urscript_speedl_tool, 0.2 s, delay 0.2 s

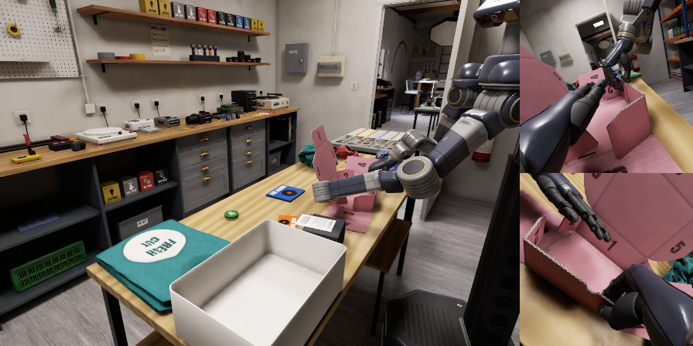R 500 476 1173, 0 100 -1, -93 0 37, 0, tips 15 39 123, 20 51 125, 4 51 124, -12 50 121, -27 49 109. L 371 497 1066, 55 79 28, -30 50 -81, 30, tips 56 -104 74, 27 -143 97, 4 -153 102, -18 -145 97, -40 -123 85. Base. Camera 1336, 0 33 94, 100 1 0

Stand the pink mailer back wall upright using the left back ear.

speedl(in_tool([0.000, 0.000, 0.000, 0.00, 0.00, 0.00]), a=5) # right
rq_move(255) # right
set_thumb([0.000, 0.000, 0.000]) # right
set_index([0.000, 0.000, 0.000]) # right
set_middle([0.000, 0.000, 0.000]) # right
set_ring([0.000, 0.000, 0.000]) # right
set_little([0.000, 0.000, 0.000]) # right
speedl(in_tool([0.022, 0.005, 0.038, 0.00, 0.00, 0.00]), a=5) # left
rq_move(175) # left
set_thumb([0.000, 0.000, 0.000]) # left
set_index([0.000, 0.000, 0.000]) # left
set_middle([0.000, 0.000, 0.000]) # left
set_ring([0.000, 0.000, 0.000]) # left
set_little([0.002, -0.001, -0.005]) # left
set_base([0.000, 0.000, 0.00])
